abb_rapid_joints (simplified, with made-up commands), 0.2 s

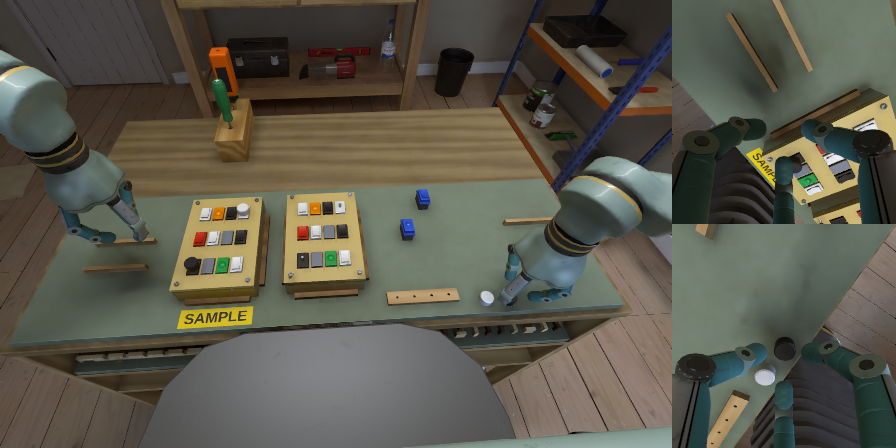R joints 80 74 -95 133 -132 97 30, 332 -340 62, 0 0 -100, -100 0 0, 38, tips 0 -27 147, 23 13 146, -24 14 146. L joints 98 61 -98 112 -121 105 17, 446 324 149, 0 0 -100, 100 -1 0, 37, tips 0 27 146, 23 -14 147, -23 -14 147. Torso joints 325. Base. Head -4 52. Camera 99 -5 578, 61 -4 -79, -7 -100 0
T_ROB_R: MoveAbsJ [80.1,74.4,-95.3,132.8,-131.9,97.1,29.9], v10, fine, tool0;
T_ROB_R: g_MoveTo 37.7;
T_ROB_R: Set_thumb [0.0,-26.6,146.5];
T_ROB_R: Set_index [23.2,13.2,146.1];
T_ROB_R: Set_middle [-23.6,13.5,146.2];
T_ROB_L: MoveAbsJ [97.6,60.9,-97.9,112.1,-120.5,105.4,17.1], v10, fine, tool0;
T_ROB_L: g_MoveTo 37.4;
T_ROB_L: Set_thumb [0.0,26.5,146.2];
T_ROB_L: Set_index [23.2,-13.6,146.6];
T_ROB_L: Set_middle [-23.0,-13.5,146.5];
Set_torso [325.3];
Set_base [0.0,0.0,0.0];
Set_head [-3.8,52.1];

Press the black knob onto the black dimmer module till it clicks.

T_ROB_R: MoveAbsJ [76.6,73.6,-96.4,131.5,-134.1,93.5,31.8], v100, fine, tool0;
T_ROB_R: g_MoveTo 37.8;
T_ROB_R: Set_thumb [0.0,-26.5,146.5];
T_ROB_R: Set_index [23.4,13.2,146.1];
T_ROB_R: Set_middle [-23.7,13.6,146.1];
T_ROB_L: g_MoveTo 37.1;
T_ROB_L: Set_thumb [0.0,26.3,146.4];
T_ROB_L: Set_index [22.5,-13.1,146.5];
T_ROB_L: Set_middle [-22.9,-13.2,146.4];
Set_base [0.2,0.1,0.0];
